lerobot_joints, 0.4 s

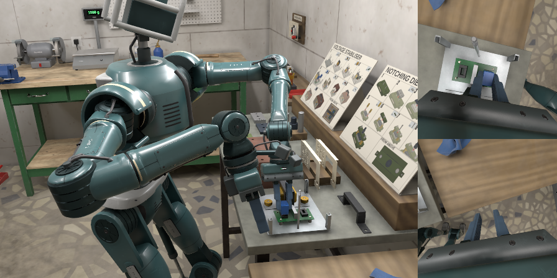R joints 79 74 -68 119 -105 92 22, 443 -354 1052, 33 -11 -94, 31 -93 21, 27. L joints 95 15 -113 97 -94 48 18, 445 -46 908, 14 -32 -94, -92 -39 0, 20. Torso joints 421. Base. Camera 576 -1028 1524, -31 87 -38, 95 32 -4
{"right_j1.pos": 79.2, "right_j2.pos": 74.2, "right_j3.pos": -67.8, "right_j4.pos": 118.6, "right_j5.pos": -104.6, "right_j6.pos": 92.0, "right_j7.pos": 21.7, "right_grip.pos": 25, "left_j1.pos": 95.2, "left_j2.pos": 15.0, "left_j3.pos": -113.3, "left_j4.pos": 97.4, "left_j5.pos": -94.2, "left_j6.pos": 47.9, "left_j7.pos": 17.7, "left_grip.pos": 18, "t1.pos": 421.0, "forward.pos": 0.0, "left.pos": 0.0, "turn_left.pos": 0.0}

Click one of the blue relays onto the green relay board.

{"right_j1.pos": 79.2, "right_j2.pos": 73.8, "right_j3.pos": -67.9, "right_j4.pos": 117.9, "right_j5.pos": -104.5, "right_j6.pos": 92.0, "right_j7.pos": 21.3, "right_grip.pos": 25, "left_j1.pos": 92.9, "left_j2.pos": 13.8, "left_j3.pos": -114.5, "left_j4.pos": 95.4, "left_j5.pos": -95.6, "left_j6.pos": 46.9, "left_j7.pos": 17.6, "left_grip.pos": 10, "t1.pos": 419.9, "forward.pos": 0.0, "left.pos": -0.1, "turn_left.pos": 0.0}
